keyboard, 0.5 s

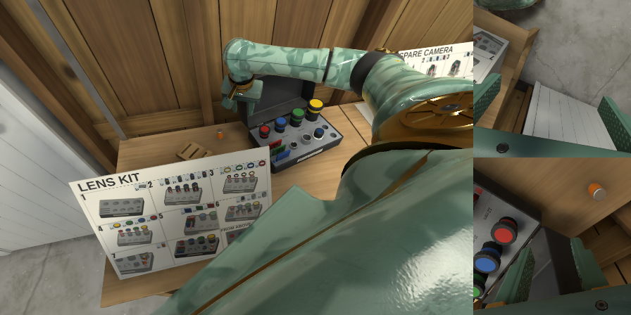R 21 482 528, 6 98 20, -97 1 25, 42. L -414 316 -13, 0 100 -1, -91 -1 -42, 110. Base. Head -42 55. Camera 1444, 0 82 57, 100 0 0

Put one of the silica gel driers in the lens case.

R> a74 f60 w9 k12 q17 j1
